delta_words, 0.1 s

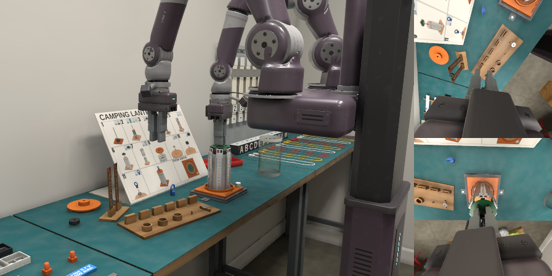R 47 229 1211, 1 100 0, 38 0 92, 14. L -133 187 1034, -1 100 0, 92 1 -38, 14. Base. Camera 407, 0 18 98, 100 -2 0

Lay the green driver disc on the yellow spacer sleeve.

R down 5 close 14 L right 0 B500500500
